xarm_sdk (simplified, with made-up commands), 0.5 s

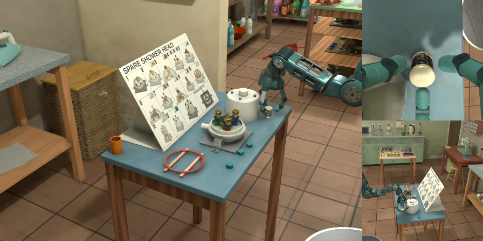R 427 -213 42, 0 0 -100, -50 87 0, 43, tips 0 -30 153, 26 15 152, -26 15 153. Base. Camera 480 1232 766, 18 -86 -48, -98 -19 -2
arm.set_servo_cartesian([426.9, -212.5, 41.7, -179.9, -0.2, -150.0])
arm.set_gripper_position(248)
arm.move_thumb(0.0, -29.9, 152.6)
arm.move_index(25.8, 14.9, 152.2)
arm.move_middle(-25.8, 14.9, 152.5)
base.move(0.0, 0.0, 0.0)

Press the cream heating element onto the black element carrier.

arm.set_servo_cartesian([426.9, -212.5, 41.8, -179.9, -0.2, -150.0])
arm.set_gripper_position(154)
arm.move_thumb(0.0, -20.4, 152.5)
arm.move_index(18.9, 11.2, 152.2)
arm.move_middle(-18.5, 10.0, 152.5)
